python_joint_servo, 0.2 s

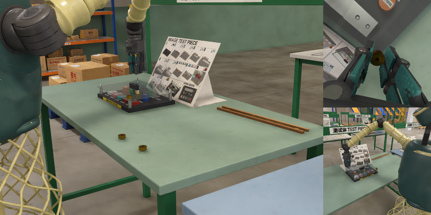R joints 121 20 39 91 -55 -55 -127, 811 -103 115, -1 0 -100, 12 99 0, 22. Torso joints 680. Base. Camera -846 -1113 466, 85 45 -27, 46 -89 -3
arm.servo_j([2.106, 0.346, 0.673, 1.593, -0.956, -0.966, -2.210])
arm.gripper.move(0.022)
torso.move(0.680)
base.move(0.000, 0.000, 0.000)

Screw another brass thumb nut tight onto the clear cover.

arm.servo_j([2.090, 0.333, 0.676, 1.577, -0.961, -0.956, -2.222])
arm.gripper.move(0.000)
base.move(0.000, 0.000, 0.001)
